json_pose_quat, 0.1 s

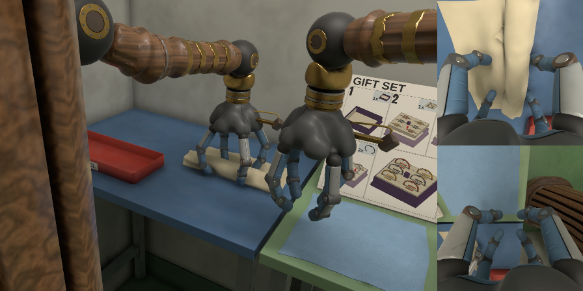R 401 -196 109, 0 0 -100, -72 70 0, 50, tips 0 -35 179, 35 0 179, 0 35 179, -34 0 179. L 590 49 20, 0 -1 -100, -69 -72 1, 110, tips 0 65 179, 65 0 179, 0 -65 179, -65 0 179. Base. Camera -175 -326 466, 80 44 -41, 50 -86 6
{"right": {"position": [0.401, -0.196, 0.109], "rotation": [0.001, 0.389, -0.921, 0.001], "gripper": 0.050, "thumb": [0.000, -0.035, 0.179], "index": [0.035, 0.000, 0.179], "middle": [0.000, 0.035, 0.179], "ring": [-0.034, 0.000, 0.179]}, "left": {"position": [0.590, 0.049, 0.020], "rotation": [0.004, 0.928, -0.373, -0.001], "gripper": 0.110, "thumb": [0.000, 0.065, 0.179], "index": [0.065, 0.000, 0.179], "middle": [0.000, -0.065, 0.179], "ring": [-0.065, 0.000, 0.179]}, "base": [0.000, 0.000, 0.000]}

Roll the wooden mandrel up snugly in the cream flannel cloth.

{"left": {"position": [0.607, 0.049, 0.033], "rotation": [0.002, 0.928, -0.373, 0.001], "thumb": [0.000, 0.064, 0.179]}}
